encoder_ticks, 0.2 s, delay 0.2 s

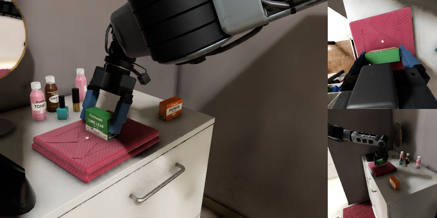R joints -36 64 92 75 133 99 48, 908 72 853, 0 42 -91, 100 1 0, 94. Torso joints 422. Camera 434 451 1139, 56 -74 -38, -78 -63 6
1635,2777,3094,2904,3566,3169,2599,94,422

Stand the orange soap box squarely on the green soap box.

1628,2800,3089,2933,3544,3194,2592,94,422
